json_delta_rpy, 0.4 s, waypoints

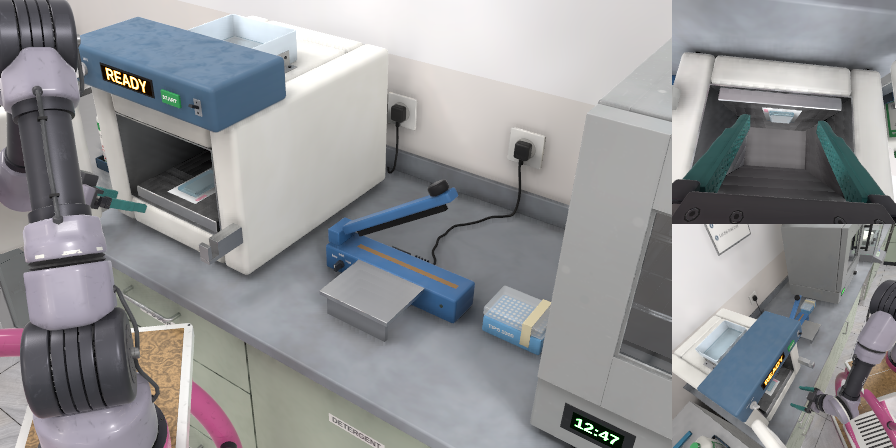R 191 506 173, 57 59 -57, -71 70 1, 80. Camera 471 -834 961, 10 83 -55, 99 -12 -1

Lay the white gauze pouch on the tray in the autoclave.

{"arm": {"position": {"x": -8.1, "y": -8.5, "z": 1.9}, "rotation": {"roll": -0.3, "pitch": 0.0, "yaw": -0.9}}}
